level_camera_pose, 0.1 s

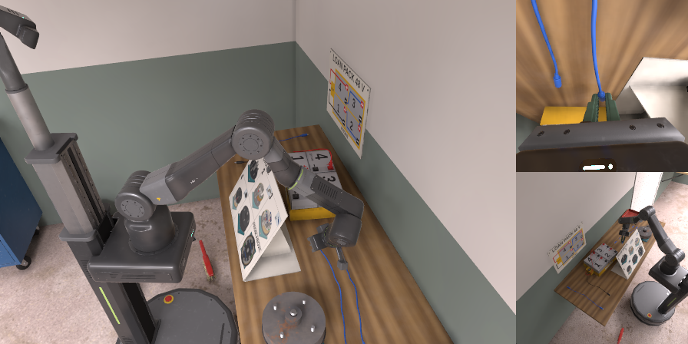R 138 957 841, -26 81 53, -92 -4 -38, 12. Base. Camera 1013, -4 61 79, 100 6 0
R534739460474581553408496462012 B500500500

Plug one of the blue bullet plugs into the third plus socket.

R539736466476589539408493460000
